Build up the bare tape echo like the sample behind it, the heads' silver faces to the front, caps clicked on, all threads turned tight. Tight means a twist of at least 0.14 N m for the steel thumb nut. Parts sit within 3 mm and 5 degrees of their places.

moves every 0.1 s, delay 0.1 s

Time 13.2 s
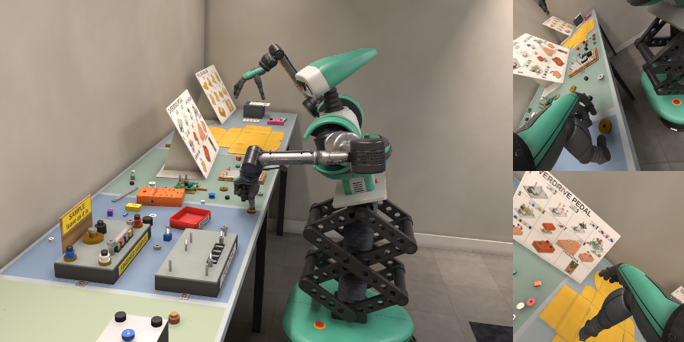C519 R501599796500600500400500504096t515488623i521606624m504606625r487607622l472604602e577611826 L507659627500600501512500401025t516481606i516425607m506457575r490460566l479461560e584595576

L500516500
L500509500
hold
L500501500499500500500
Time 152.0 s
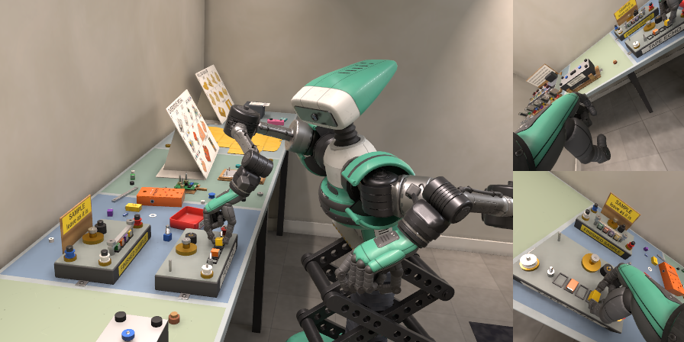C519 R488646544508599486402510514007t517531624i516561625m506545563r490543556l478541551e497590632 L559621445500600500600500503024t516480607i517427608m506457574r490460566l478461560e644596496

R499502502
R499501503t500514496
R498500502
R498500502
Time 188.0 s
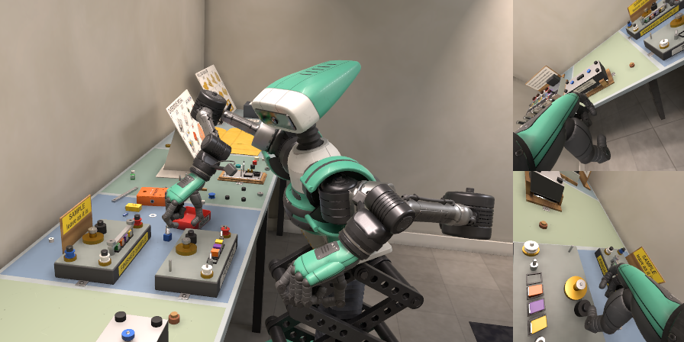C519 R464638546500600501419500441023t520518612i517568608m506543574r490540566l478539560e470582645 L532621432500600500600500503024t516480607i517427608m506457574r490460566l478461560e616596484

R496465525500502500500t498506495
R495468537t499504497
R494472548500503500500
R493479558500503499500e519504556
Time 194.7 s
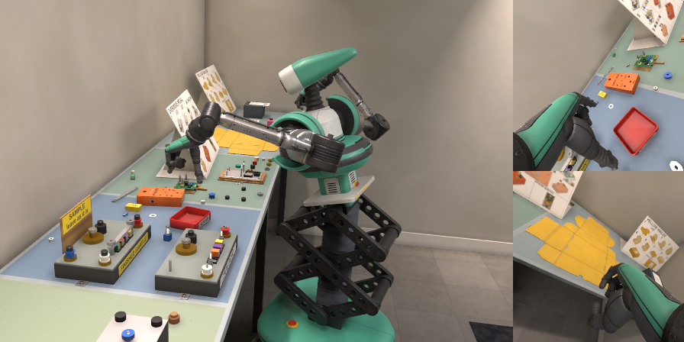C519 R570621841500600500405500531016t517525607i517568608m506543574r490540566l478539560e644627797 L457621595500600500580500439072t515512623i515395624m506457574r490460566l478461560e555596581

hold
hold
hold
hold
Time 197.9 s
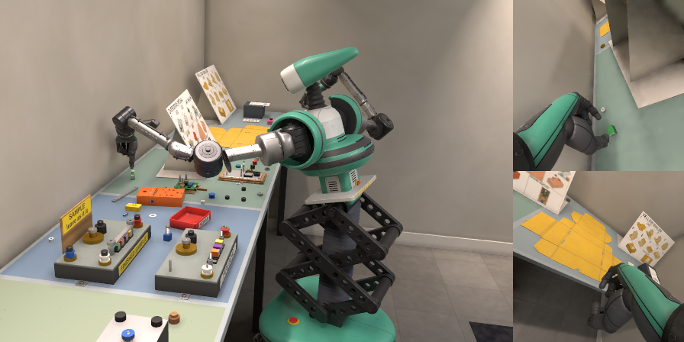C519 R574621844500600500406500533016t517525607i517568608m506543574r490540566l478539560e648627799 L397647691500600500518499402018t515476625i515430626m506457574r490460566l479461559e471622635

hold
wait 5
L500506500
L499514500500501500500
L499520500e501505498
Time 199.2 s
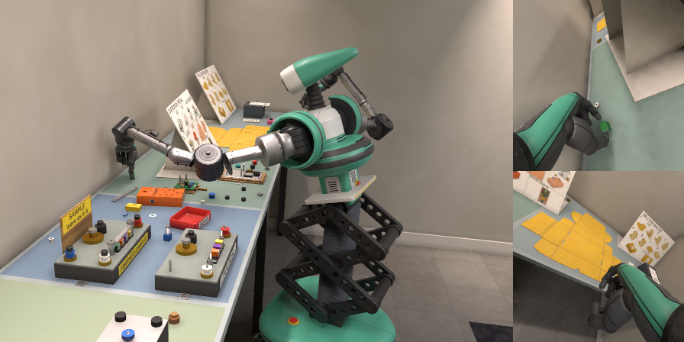C519 R574621844500600500406500533016t517525607i517568608m506543574r490540566l478539560e648627799 L396656691500600500518500402018t515476625i515430626m506457574r490460566l479461559e472624634

hold
hold
hold
L500500500t500493500i500506500
hold
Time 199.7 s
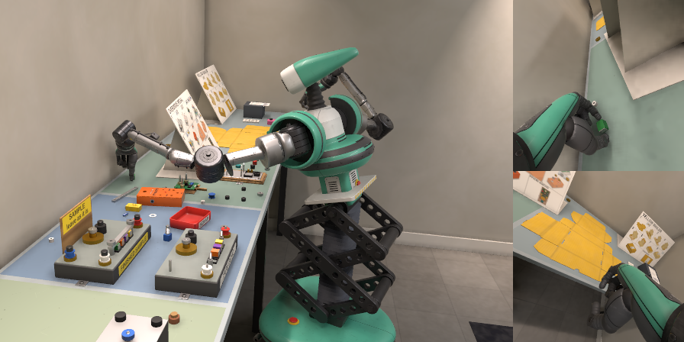C519 R574621844500600500406500533016t517525607i517568608m506543574r490540566l478539560e648627799 L396659691500600500518500402018t515476625i515430626m506457574r490460566l479461559e472625634

Li500506500
Lt500495500i500507500
Lt500495500i500506500
Lt500498499i500503499
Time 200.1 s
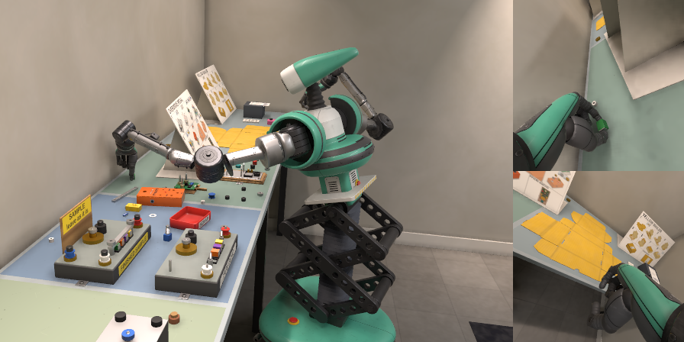C519 R574621844500600500406500533016t517525607i517568608m506543574r490540566l478539560e648627799 L396659691500600500518500402008t515470625i515436626m506457574r490460566l479461559e472625634

Lt501493497i501507497m500500499r500500499l500500499
Lt501487495i502512495m500500497r500500497l500500497
Lt502484495i503515495l501500497
Lm500500497r500500497
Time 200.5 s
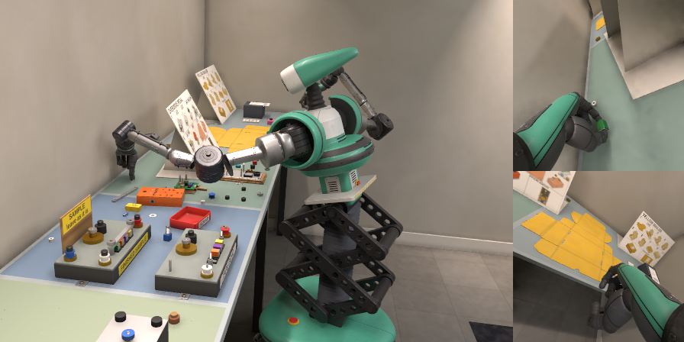C519 R574621844500600500406500533016t517525607i517568608m506543574r490540566l478539560e648627799 L396659691500600500518500402007t515469624i515438625m506457573r490460565l478461558e472625634

L500494499t502486496m500500497r500500497l501499497
L501484498m500500497
L503474495500498500500i501514495m500500497r500500497
L506467490500497500500m500500497r500500497l500500498
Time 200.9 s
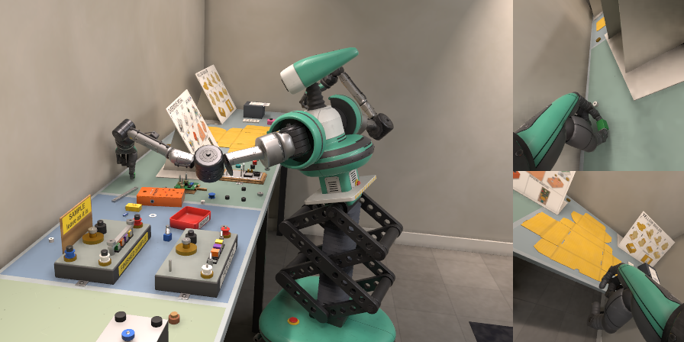C519 R574621844500600500406500533016t517525607i517568608m506543574r490540566l478539560e648627799 L396656691500600500518500402006t515468624i517439625m506456569r490460561l479460555e472625634

L511465481500495500500
L516464471500493500500m500500497r500499497l500499498
L523468459500491500500
L528473449500490500500e529488448
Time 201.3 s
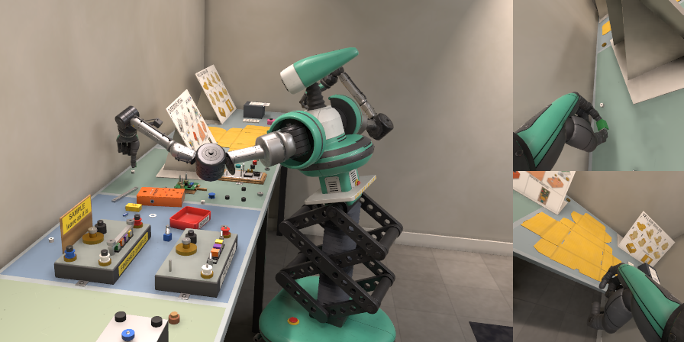C519 R574621844500600500406500533016t517525607i517568608m506543574r490540566l478539560e648627799 L400643684500600500524500403006t515468624i515439625m507456566r490460558l479460553e474621626

L533480441500488500500m500499498r500499499l500499499
L535486437501487499500
L537492435500487499500
L537495435500486499500r499499499
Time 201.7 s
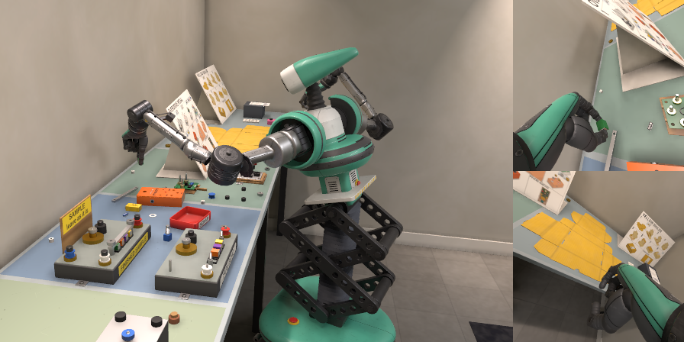C519 R574621844500600500405500533016t517525607i517568608m506543574r490540566l478539560e648627799 L412635662499600500539500408007t515468624i515439625m507455564r490458557l478459551e489615604

L538497435500485500500e573439465
L538498434500485500500
L537500433500484500500
L536501433500484499500
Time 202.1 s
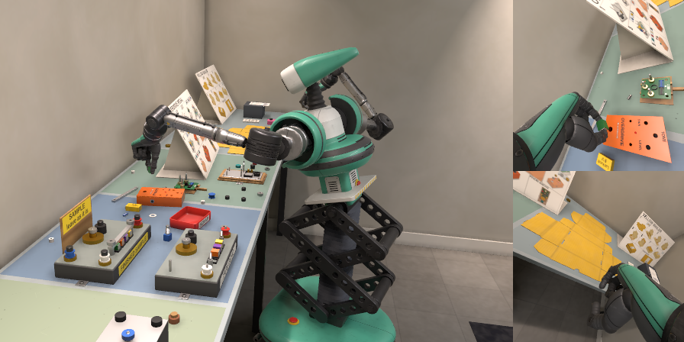C519 R574621844500600500406500533016t517525607i517568608m506543574r490540566l478539560e648627799 L426633635499600500557500418007t515468624i515439625m507455563r490458556l478458551e516593588

L537500433500484499500
L537499433500484499500
L537499433500484500500
L537500434500484500500e541495505
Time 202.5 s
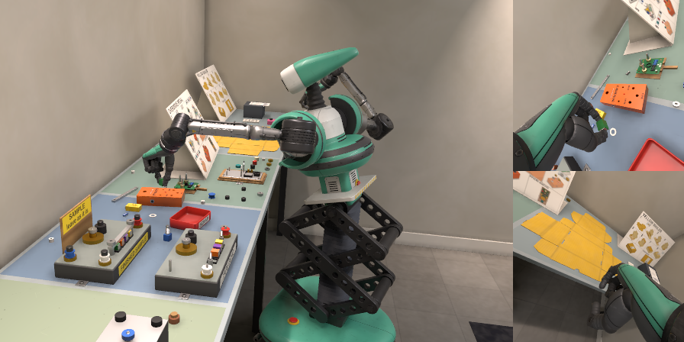C519 R574621844500600500406500533016t517525607i517568608m506543574r490540566l478539560e648627799 L440634608500600500574500432007t515468624i515439625m507455563r490458556l478458551e539586586

L537500434500484499500e536504504
L537499434499484499500e531510503
L537500434499485499500
L537499434500486499500
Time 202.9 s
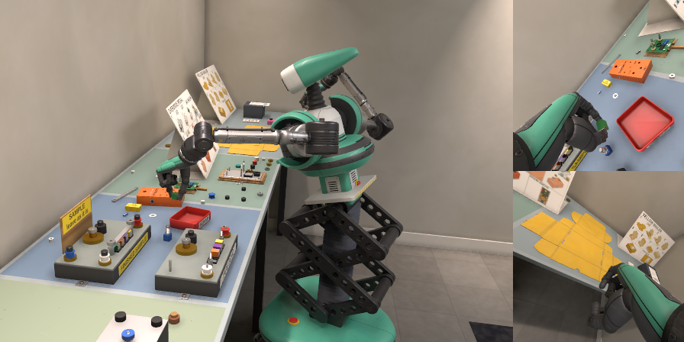C519 R574621844500600500406500533016t517525607i517568608m506543574r490540566l478539560e648627799 L454634582499600500587501451007t515468624i515439625m507455563r490458556l478458551e555588587

L537500434500486499500
L537500434499487500500
L537501435499488500500e503504500
L536502437500489500500
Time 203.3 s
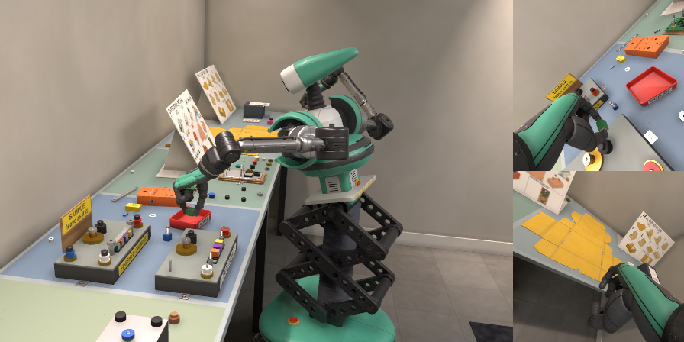C519 R574621844500600500406500533016t517525607i517568608m506543574r490540566l478539560e648627799 L468634555500600500595500468007t515468624i515439625m507455563r490458556l478458551e561591588

L533506442500490499500
L527512450499492499500
L520516463499494500500
L512518476499496500500
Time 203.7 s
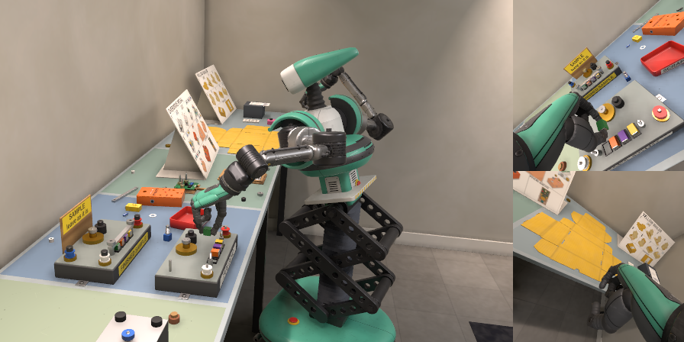C519 R574621844500600500406500533016t517525607i517568608m506543574r490540566l478539560e648627799 L481636531500600501598500482007t515468624i515439625m507455563r490458556l478458551e559594586

L506515488
L502511495
L500505499
L500502500
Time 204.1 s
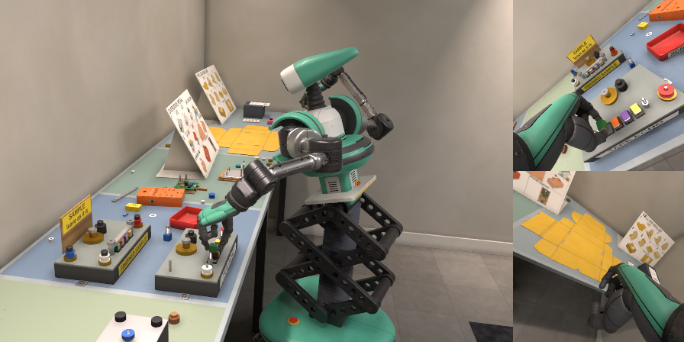C519 R574621844500600500406500533016t517525607i517568608m506543574r490540566l478539560e648627799 L484642525500600500599500485007t515468624i515439625m507455563r490458556l478458551e557598585

hold
hold
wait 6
L499503500497500498500
L498506500493500495500
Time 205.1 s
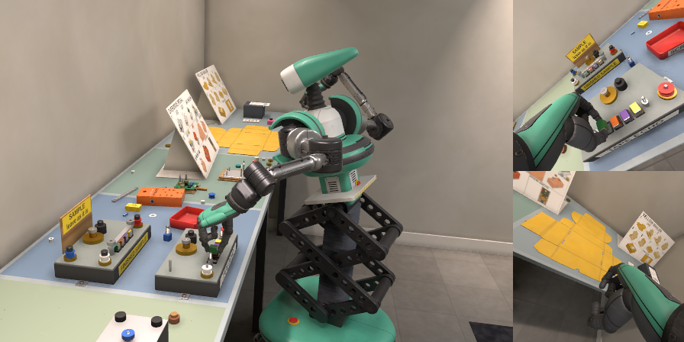C519 R574621844500600500406500533016t517525607i517568608m506543574r490540566l478539560e648627799 L484643525500600500599500485007t515468624i515439625m507455563r490458556l478458551e557598585

L498508500491500494500
L498507500492500494500e503489503
L499506500495500496500
L499504500
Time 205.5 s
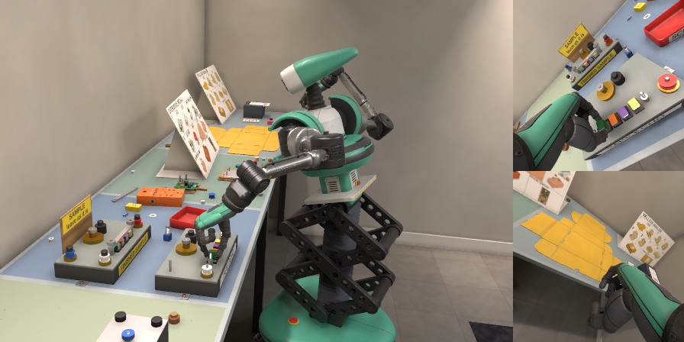C519 R574621844500600500406500533016t517525607i517568608m506543574r490540566l478539560e648627799 L484646524508599489599491486007t515468624i515439625m507455563r490458556l478458551e558596586

L500503500499500500500
L500503500
L499502501
L498501502
